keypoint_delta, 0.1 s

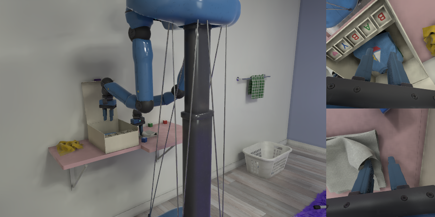R -184 530 1611, 4 100 3, -76 5 -65, 30. L -351 360 1417, -5 100 7, -99 -6 14, 30. Base. Camera 556, 0 21 98, 100 1 0

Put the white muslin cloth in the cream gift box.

R499500497493502498493500498 L500500500 B500500500
